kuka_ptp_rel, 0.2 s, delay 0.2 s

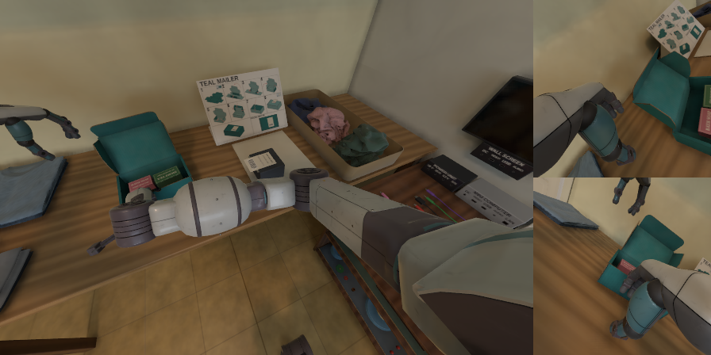R joints 83 13 -79 109 6 -90 75, 662 194 43, 23 3 -97, 96 14 23, 66, tips 21 15 153, 30 101 154, 6 101 154. L joints 110 54 -75 74 92 -54 -15, 917 383 224, 8 -4 -100, -85 51 -9, 78, tips 21 -9 154, 30 -108 155, 6 -107 155. Torso joints 402. Base. Camera 218 -33 590, 59 -27 -76, -42 -91 0

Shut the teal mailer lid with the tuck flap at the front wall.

R: GRIP(66.1)
L: PTP_REL {A1 -0.31, A2 -1.81, A3 -0.14, A4 -0.46, A5 -1.42, A6 0.60, A7 1.55}
L: GRIP(77.4)
L: SET_thumb({thumb_x 0.0, thumb_y -1.5, thumb_z 0.0})
L: SET_index({index_x 0.0, index_y 3.0, index_z 0.0})
